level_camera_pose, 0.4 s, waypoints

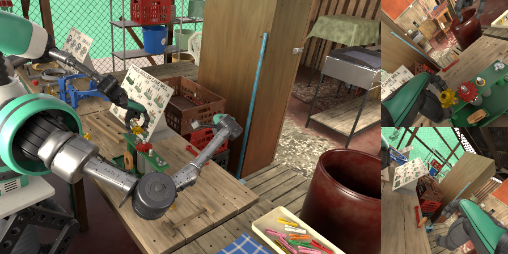R 143 588 986, 1 92 40, 1 -40 92, 48, tips 15 15 124, 23 78 125, 6 78 125, -10 40 66, -21 39 59. L -165 631 1071, 1 100 -1, -84 0 -55, 41, tips 15 -17 124, 23 -74 125, 6 -73 125, -10 -42 56, -22 -42 51. Base. Camera 840, 4 49 87, 100 -8 0
R536647497501592540501460592048t500500500i500500500m500500500r500500500l500500500 L459658518501600499416500445041t500500500i500500500m500500500r500500500l500500500 B500500500

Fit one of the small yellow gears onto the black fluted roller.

R535647497501592540501460592048 L460662517501600498417500445026t501483497i500507499m500508498
